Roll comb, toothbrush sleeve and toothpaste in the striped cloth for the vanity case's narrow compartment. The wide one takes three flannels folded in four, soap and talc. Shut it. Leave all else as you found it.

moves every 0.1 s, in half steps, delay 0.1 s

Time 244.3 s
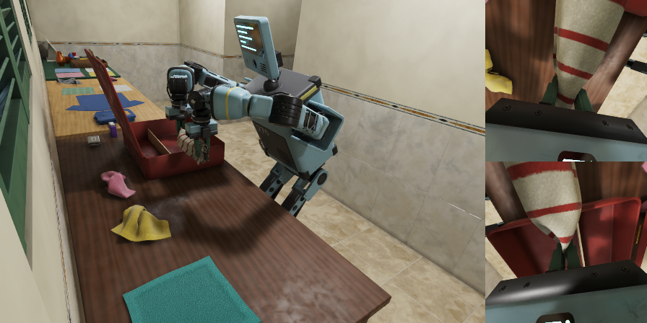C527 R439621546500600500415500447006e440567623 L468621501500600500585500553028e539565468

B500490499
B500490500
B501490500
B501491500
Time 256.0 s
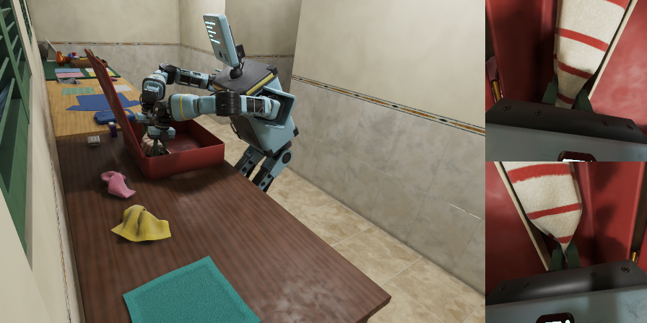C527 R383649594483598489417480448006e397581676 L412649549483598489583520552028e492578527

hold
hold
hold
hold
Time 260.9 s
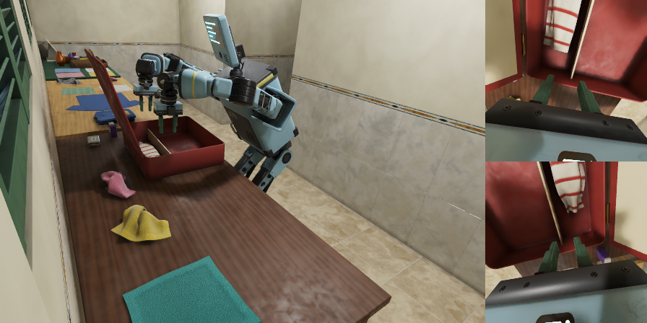C527 R382616611492600495416491447030e399566689 L426616541492600495584509553047e505564523

R500502500
hold
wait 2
B500502500
B500503500
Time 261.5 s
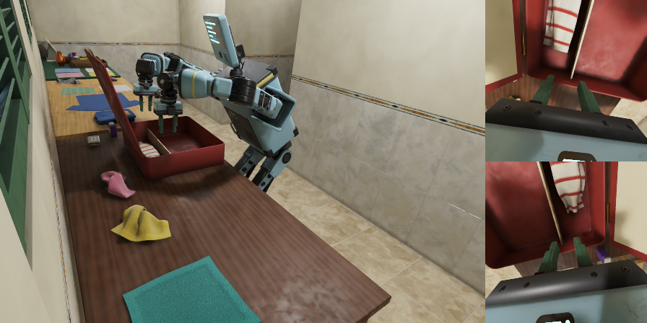C527 R382616611492600495416491447030e399566689 L426616541492600495584509553047e505564523

B500505500
B500507500
B500508500
B500510500
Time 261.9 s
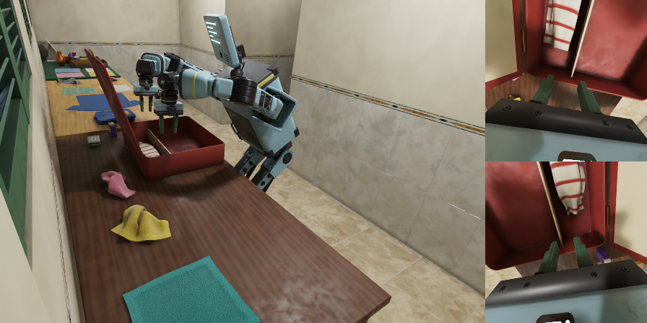C527 R383616609492600495416491447030e400566687 L427616539492600495584509553047e506564522

B500512500
B500513500
B500514500
B501516500
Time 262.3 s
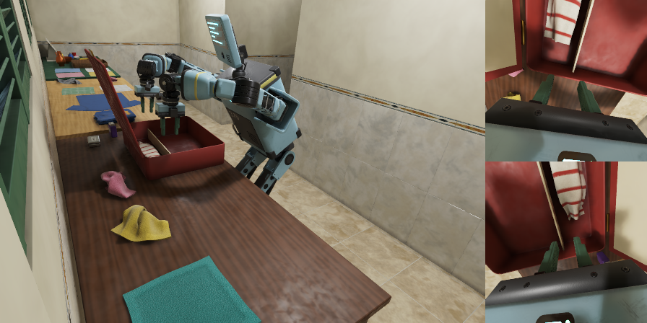C527 R386616605492600495416491447030e403566683 L430616535492600495584509553047e509564517

B501518501
B500520501
B500521500
B500522500
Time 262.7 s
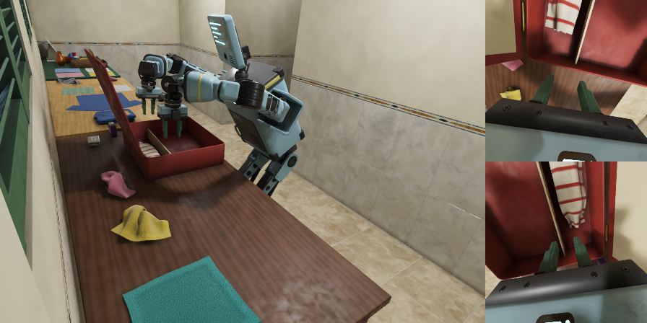C527 R390616598492600495416491447030e406566676 L434616528492600495584509553047e513564511

B500523500
B500525500
B501526500
B501528501
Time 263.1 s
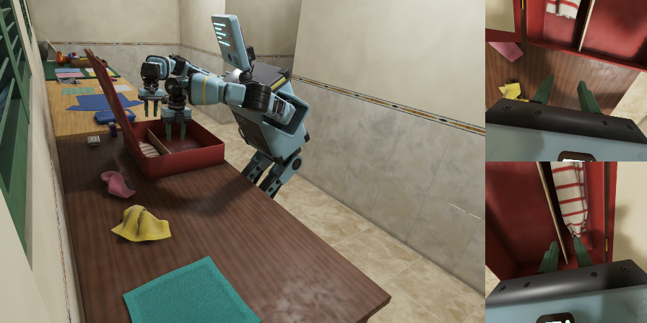C527 R395616589492600495416491447030e412566668 L439616520492600495584509553047e518564502

B500529501
B500530500
B500531500
B501532500
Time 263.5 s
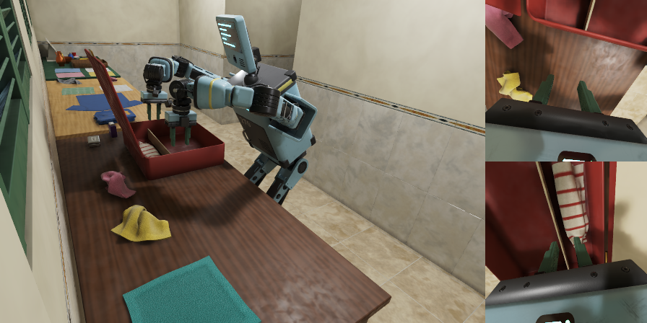C527 R402616578492600495416491447030e418566657 L446616509492600495584509553047e525564491

B501533501
B500534501
B500535500
B500536500
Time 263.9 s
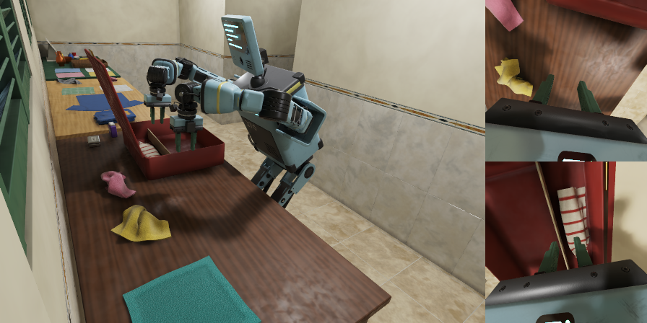C527 R410616566492600495416491447030e426566644 L454616496492600495584509553047e533564479

B501537500
B501537501
B501538501
B500538500
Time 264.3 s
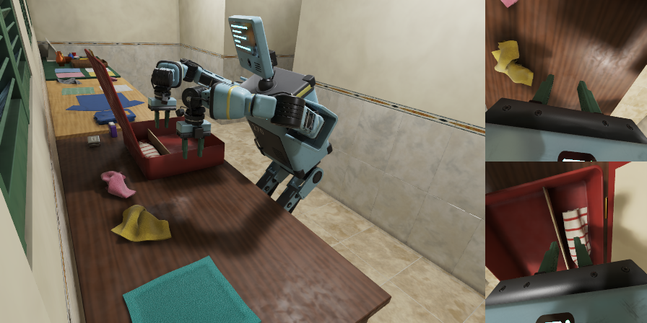C527 R418616552492600495416491447030e434566631 L463616482492600495584509553047e542564465

B500539500
B500539501
B501540501
B501540500
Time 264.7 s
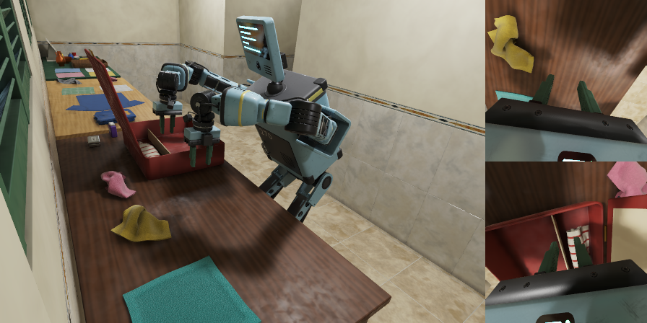C527 R427616537492600495416491446030e443566616 L472616468492600495584509553047e551564451

B501541500
B500541500
B500541501
B500541501
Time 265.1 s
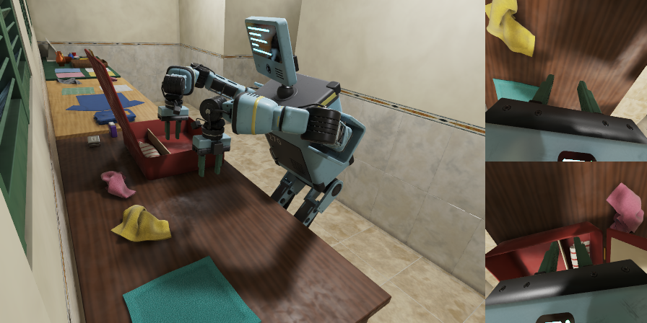C527 R437616522492600495416491446030e453566601 L481616453492600495584509553047e560564436

B501541500
B501541500
B501540501
B500540501
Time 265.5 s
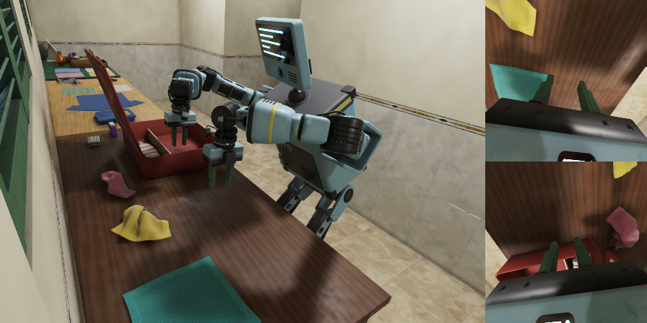C527 R446616507492600495416491446030e462566585 L491616437492600495584509554047e570564421

B500540500
B500540500
B501540501
B501539501
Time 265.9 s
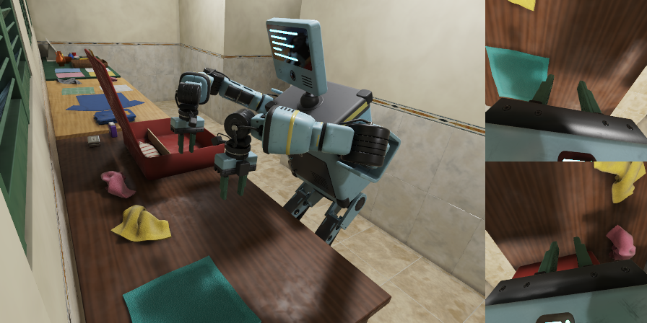C527 R456616492492600495416491446030e471566570 L501616422492600495584509554047e580564406

B501538500
B500538500
B500537500
B500536501
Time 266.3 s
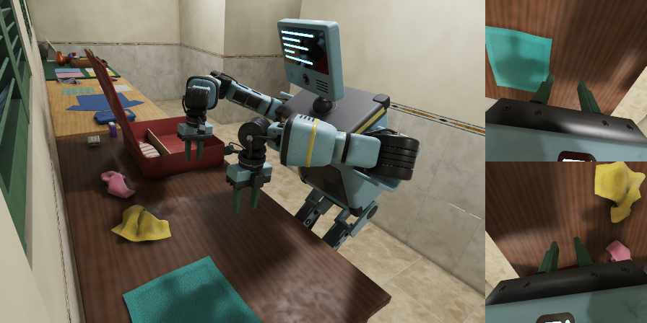C527 R465616477492600495416491446030e480566556 L510616408492600495584509554047e589564391

B501535501
B501534500
B500534500
B500533500
